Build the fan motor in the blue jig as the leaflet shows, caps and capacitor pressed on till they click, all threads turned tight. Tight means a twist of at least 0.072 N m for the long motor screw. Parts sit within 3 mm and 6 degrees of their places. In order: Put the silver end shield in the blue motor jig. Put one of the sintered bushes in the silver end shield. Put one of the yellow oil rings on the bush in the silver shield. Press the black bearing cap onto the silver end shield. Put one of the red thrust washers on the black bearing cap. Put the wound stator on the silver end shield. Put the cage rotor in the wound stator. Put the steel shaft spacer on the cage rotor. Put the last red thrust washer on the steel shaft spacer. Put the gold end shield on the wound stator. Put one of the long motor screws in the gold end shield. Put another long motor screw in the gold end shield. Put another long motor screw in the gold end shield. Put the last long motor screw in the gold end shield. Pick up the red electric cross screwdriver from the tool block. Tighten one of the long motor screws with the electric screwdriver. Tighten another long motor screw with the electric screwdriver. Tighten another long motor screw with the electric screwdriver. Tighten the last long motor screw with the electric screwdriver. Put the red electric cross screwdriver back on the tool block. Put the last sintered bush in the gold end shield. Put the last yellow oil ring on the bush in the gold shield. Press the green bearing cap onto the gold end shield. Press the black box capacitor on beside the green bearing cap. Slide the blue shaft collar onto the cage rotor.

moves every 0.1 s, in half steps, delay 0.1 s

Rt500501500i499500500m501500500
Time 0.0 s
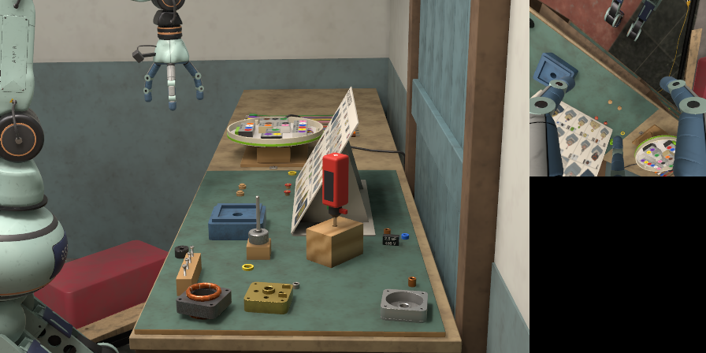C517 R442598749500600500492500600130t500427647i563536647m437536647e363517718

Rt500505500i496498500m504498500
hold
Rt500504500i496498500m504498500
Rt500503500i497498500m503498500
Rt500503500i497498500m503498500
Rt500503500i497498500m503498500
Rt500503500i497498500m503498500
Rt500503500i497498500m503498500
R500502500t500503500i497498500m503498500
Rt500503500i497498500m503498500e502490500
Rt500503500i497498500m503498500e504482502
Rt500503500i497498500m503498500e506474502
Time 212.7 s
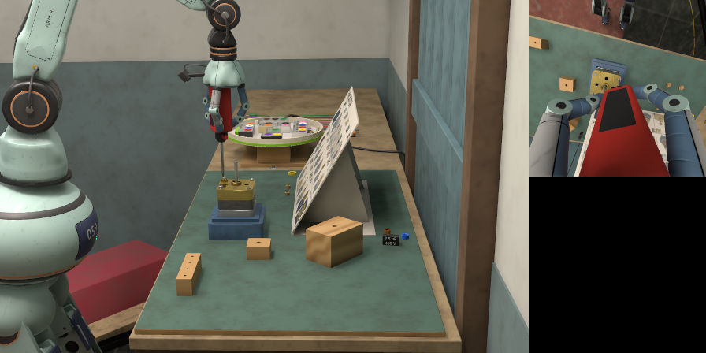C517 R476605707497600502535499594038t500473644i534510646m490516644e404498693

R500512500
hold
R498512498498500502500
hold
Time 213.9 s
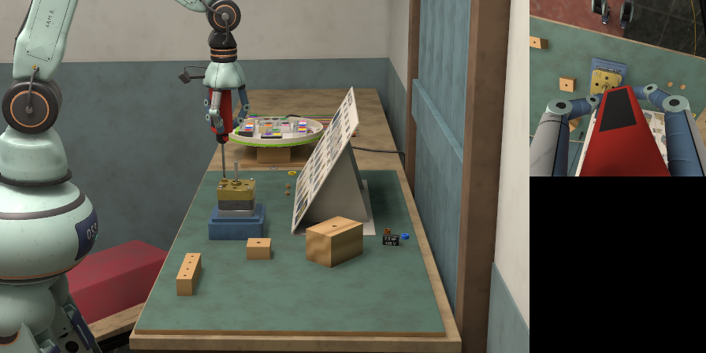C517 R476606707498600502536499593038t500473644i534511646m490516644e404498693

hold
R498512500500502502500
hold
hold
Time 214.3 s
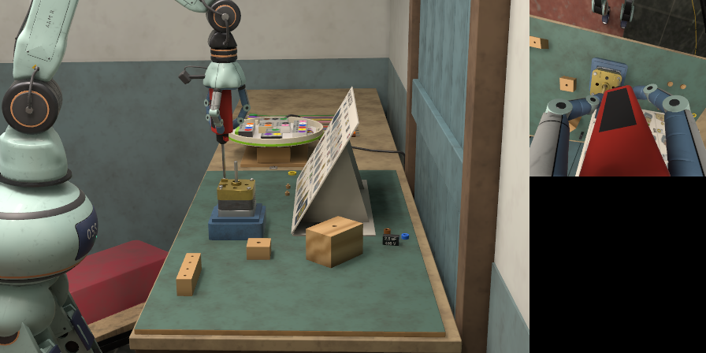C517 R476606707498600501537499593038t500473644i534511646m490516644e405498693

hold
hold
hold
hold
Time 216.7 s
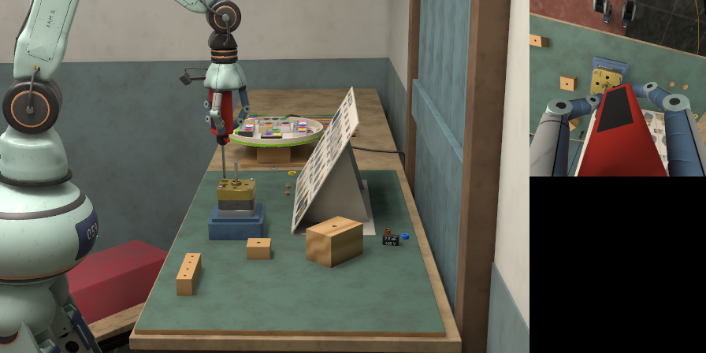C517 R477607707498600500532500595039t500473644i535509646m491517643e405498693

R498496500502468502500
R500496500500466502500t500538475i442479455m532469460
R500496500500464500500
R500496500500466500500
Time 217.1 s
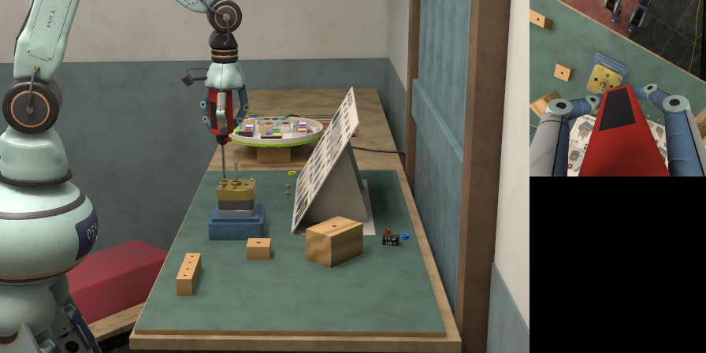C517 R477606707498600501506499600038t500473644i534510646m490516644e405498693

R498494498498480500500
R500492498
R500494500
hold
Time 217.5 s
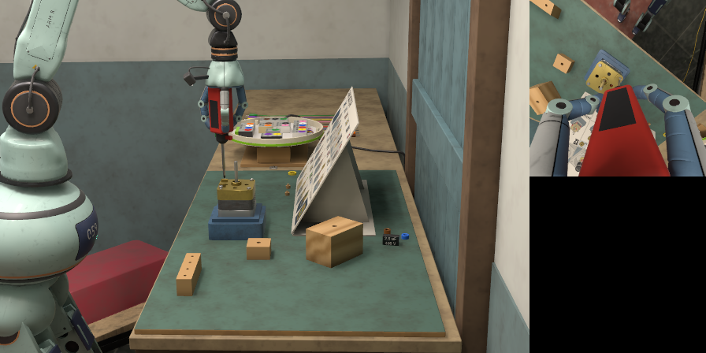C517 R476605707498600500497500600038t500473644i534511646m490516644e404498693

hold
hold
R499488494500508500500
R497480486500518500500
R497486468500526502500
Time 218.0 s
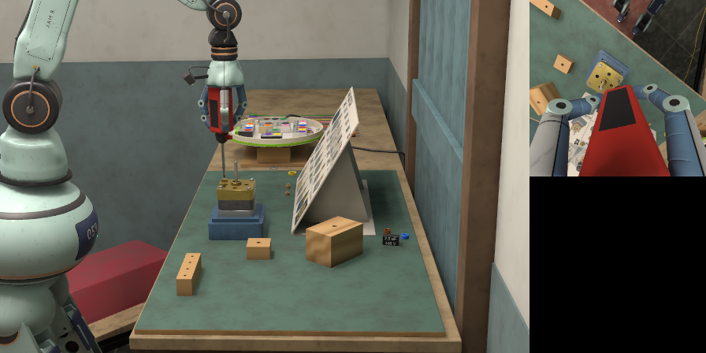C517 R476604706498600500501500600038t500473644i534511646m490516644e403498692

R494496449502532502500
R495500439502534502500
R495498443500532500500
R495500459498524500500
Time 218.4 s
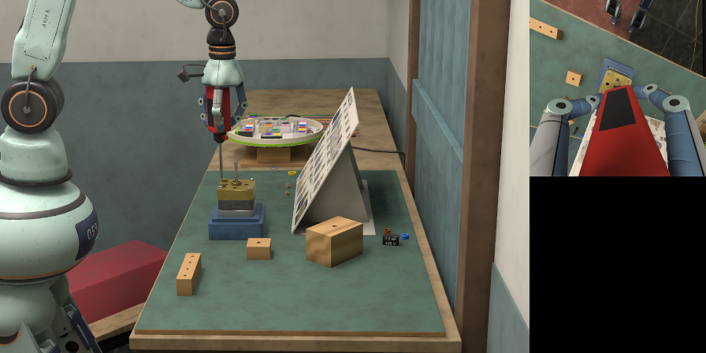C517 R475603695497600502525499597038t500473644i534511646m490516644e402497690

R496500476498514502500
R499500490500506502500
R500498498500502500500
hold
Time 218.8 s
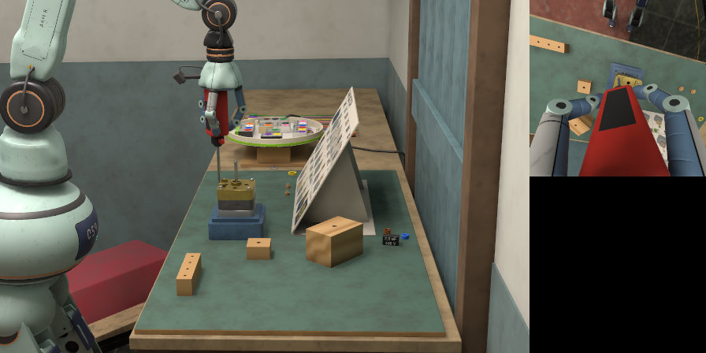C517 R475603691497600502534499594038t500473644i534511646m490516644e402497689

hold
hold
hold
R500502500
R502506500
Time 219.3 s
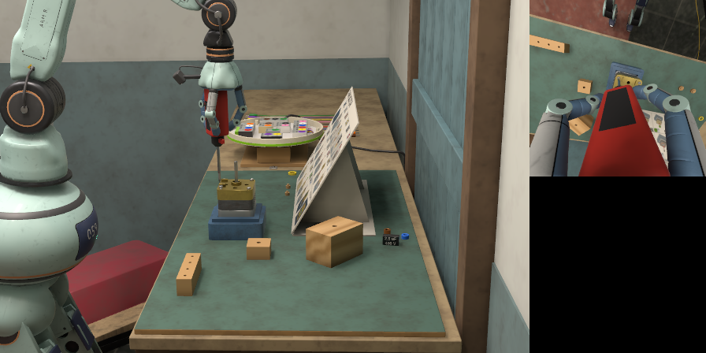C517 R475603691497600501534500594038t500473644i534511646m490516644e402497689

R502510500
R500512500
R500512500500502500500
R500512500
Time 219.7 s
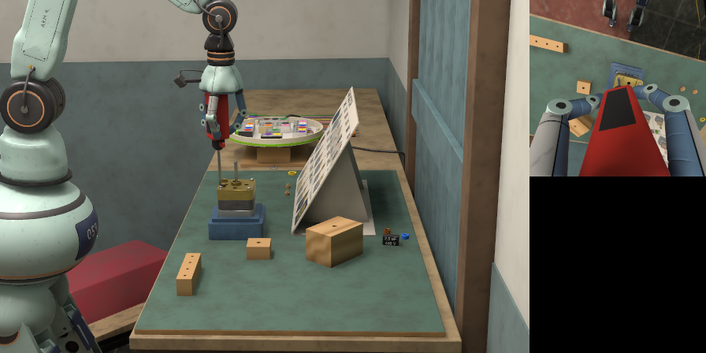C517 R475606691497600501534500594038t500473644i534511646m490516644e403497689

hold
hold
hold
hold
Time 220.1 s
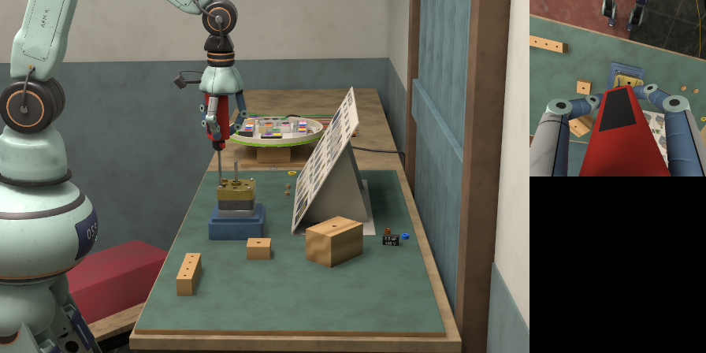C517 R475606691497600501535500594038t500473644i534511646m490516644e403498689

hold
R500512500
hold
R498510500
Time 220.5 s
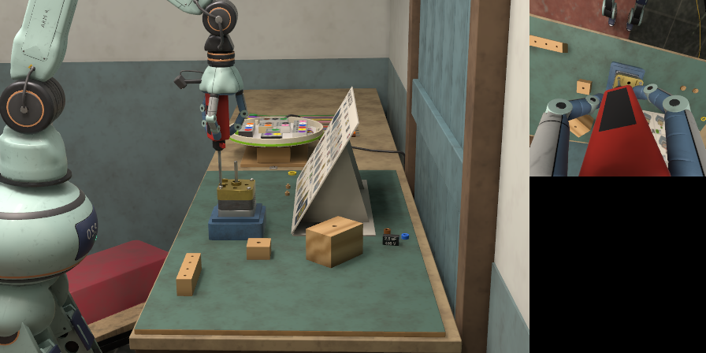C517 R475606691497600501535500594038t500473644i534511646m490516643e403498689

R498510500500502500500
hold
R500510500
hold
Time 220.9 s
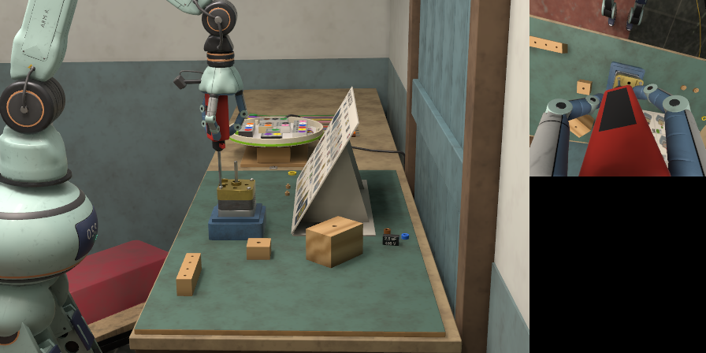C517 R475606691497600502535499593038t500473644i534511646m490516644e403498689

R500512500
hold
hold
hold
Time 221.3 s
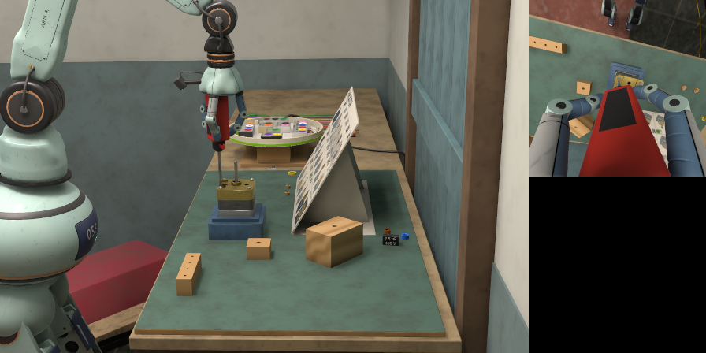C517 R475606691497600502535500593038t500473644i534511646m490516644e403498689

hold
R500510500500502502500
hold
R498512500
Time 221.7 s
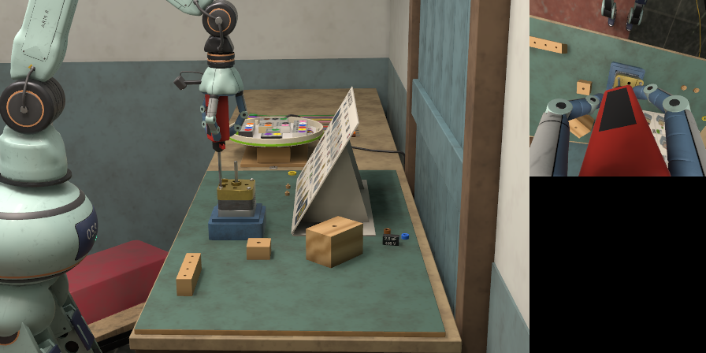C517 R475606691497600502536500593038t500473644i534511646m490516644e404498689

hold
hold
hold
hold
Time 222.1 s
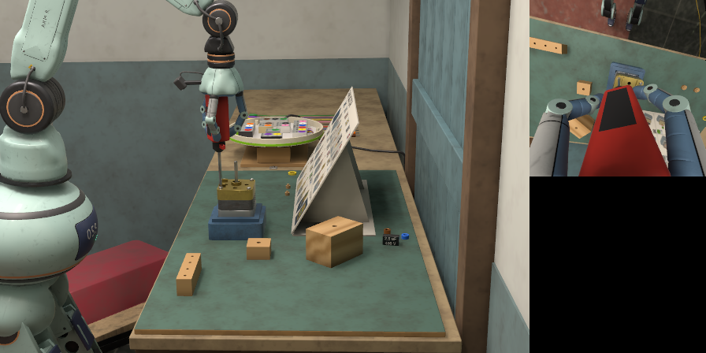C517 R475607691497600502536500593038t500473644i534511646m490516644e404498689

hold
hold
R500512500500502500500
hold
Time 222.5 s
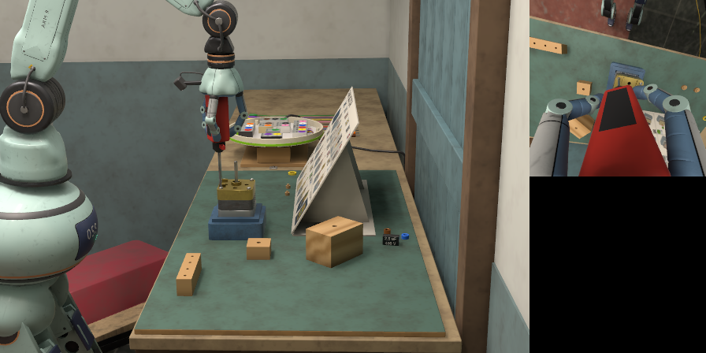C517 R475607691497600502536500593038t500473644i534511646m490516644e404498689

hold
hold
hold
hold
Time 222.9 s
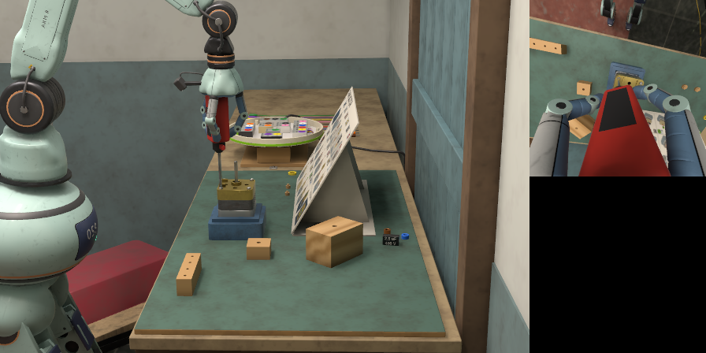C517 R475607691497600502537500593038t500473644i534511646m490516643e404498689

hold
R502498500500500500500
hold
hold
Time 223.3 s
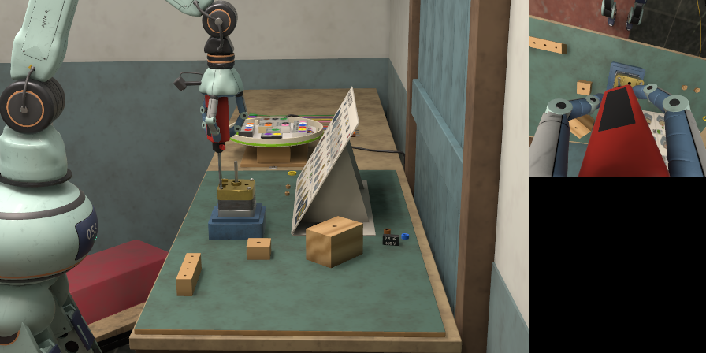C517 R475607691497600501535500594038t500473644i535510646m491516643e403498689

hold
hold
R500500500
R500504500
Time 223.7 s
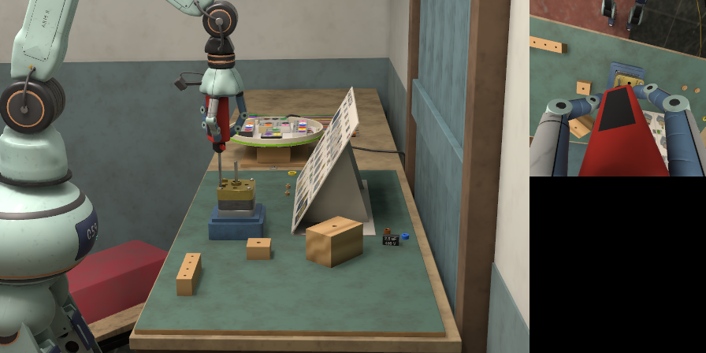C517 R476607691497600501536500593038t500473644i534510646m490516643e404498689

R500508500
R500510500
R500512500
hold
R500512500500502500500
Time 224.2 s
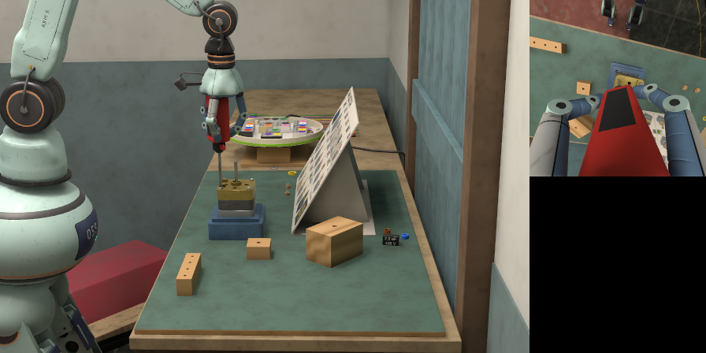C517 R476607691497600502536500593038t500473644i535510646m490516643e404498689

hold
R502498500500500500500
hold
Ri442480455m531468460
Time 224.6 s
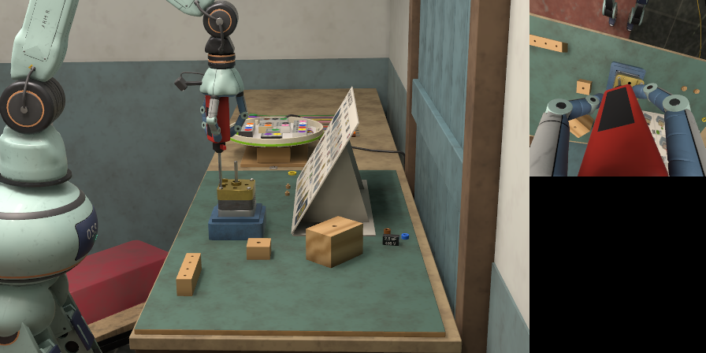C517 R476607691497600501534500594039t500473644i535509646m491517643e404498689

hold
hold
R500500500500502500500
R500498500500490500500
R500498500500476500500
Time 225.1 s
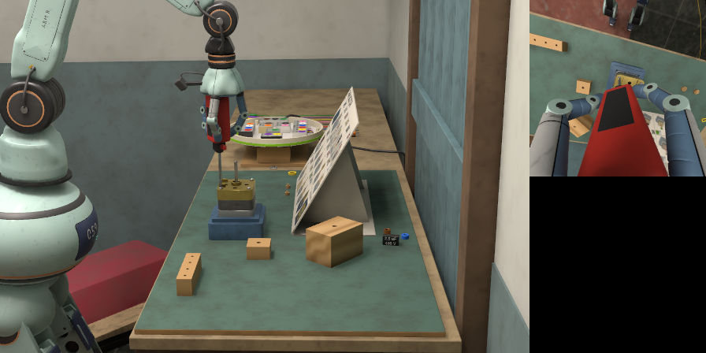C517 R476607691497600501532500595038t500473644i535510646m491516643e404498689

R500496498500470500500
R500496498500466500500
R500496498498466498500
R500496498498468498500t501538475m533468459
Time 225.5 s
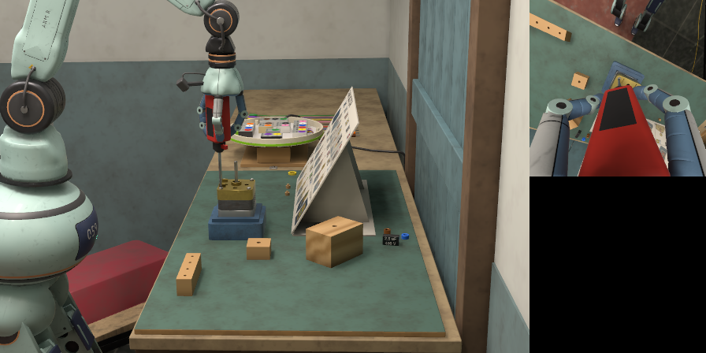C517 R476607691496600502509499600038t500474644i533512646m489516644e404498689

R502494498498480500500
R502492498498492500500
hold
Ri445477455m535470458
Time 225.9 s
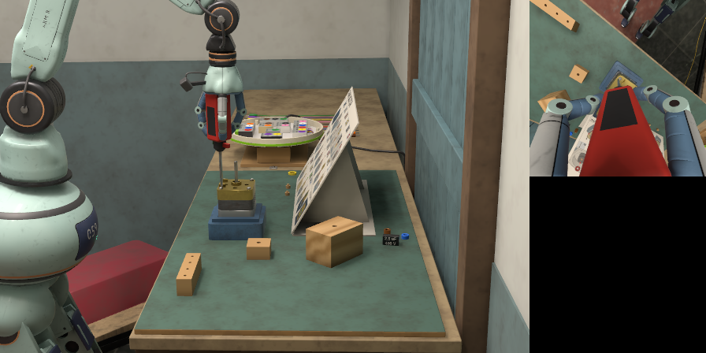C517 R476605690497600501496499600038t500473644i533512646m488515644e403498689

hold
hold
R502486498
R510476495
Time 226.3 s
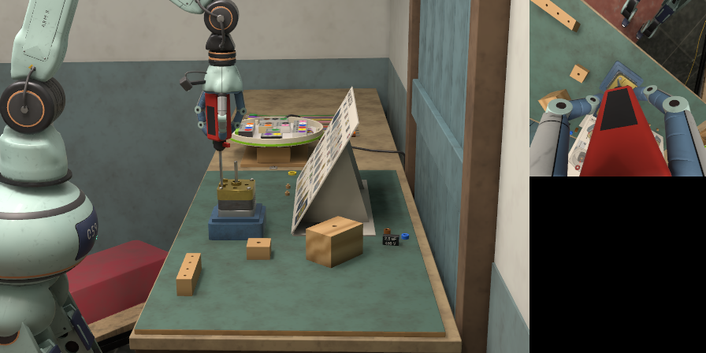C517 R476605691497600500496500600038t500473644i533512646m488515644e403498689

R534478481
R559488467
R578498456
R588504453i446476455m535471458
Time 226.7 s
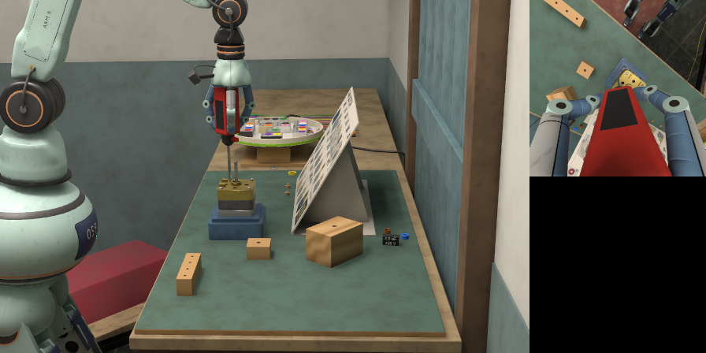C517 R485602686497600500496499600038t500473644i533512646m488515644e412501687

R590508451
R588510451
R588512451498498500500
R591514449
